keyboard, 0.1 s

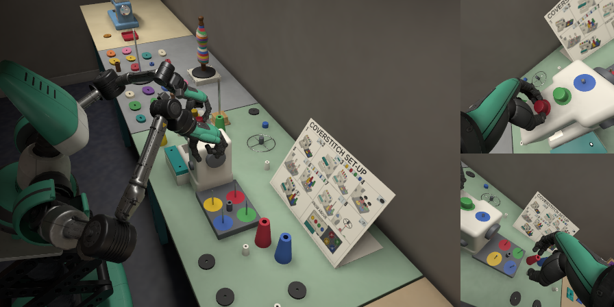R -69 683 828, 1 100 0, 91 -1 41, 37, tips 15 21 124, 24 73 126, 7 73 125, -10 41 65, -21 39 60. L -119 763 1139, -1 100 0, -91 -1 -41, 25, tips 15 -27 124, 24 -67 125, 7 -66 126, -10 -41 61, -22 -40 56. Base. Camera 1008, 0 63 77, 100 0 0

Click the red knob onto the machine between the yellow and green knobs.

L> r1 x15
